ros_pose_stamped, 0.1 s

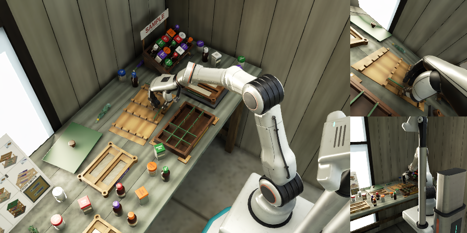R 701 -173 67, 7 1 -100, 99 12 7, 13, tips 21 49 177, 34 84 178, 9 84 178, -14 57 94, -30 55 85. Base. Camera 60 653 1288, 35 -52 -78, -83 -55 -1
pose: {position: {x: 0.7007, y: -0.1725, z: 0.0671}, orientation: {x: 0.662, y: 0.749, z: 0.026, w: 0.022}}
gripper: {position: 0.0133}
thumb: {thumb_x: 0.0214, thumb_y: 0.0493, thumb_z: 0.1767}
index: {index_x: 0.0340, index_y: 0.0840, index_z: 0.1778}
middle: {middle_x: 0.0090, middle_y: 0.0838, middle_z: 0.1779}
ring: {ring_x: -0.0141, ring_y: 0.0568, ring_z: 0.0937}
little: {little_x: -0.0300, little_y: 0.0554, little_z: 0.0847}
base: {forward: 0.0000, left: 0.0000, turn_left: 0.000}

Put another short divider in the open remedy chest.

pose: {position: {x: 0.7003, y: -0.1724, z: 0.0621}, orientation: {x: 0.662, y: 0.749, z: 0.026, w: 0.022}}
gripper: {position: 0.0135}
thumb: {thumb_x: 0.0207, thumb_y: 0.0490, thumb_z: 0.1768}
index: {index_x: 0.0340, index_y: 0.0839, index_z: 0.1778}
middle: {middle_x: 0.0086, middle_y: 0.0836, middle_z: 0.1778}
ring: {ring_x: -0.0142, ring_y: 0.0570, ring_z: 0.0938}
little: {little_x: -0.0298, little_y: 0.0553, little_z: 0.0844}
base: {forward: 0.0000, left: -0.0001, turn_left: 0.000}
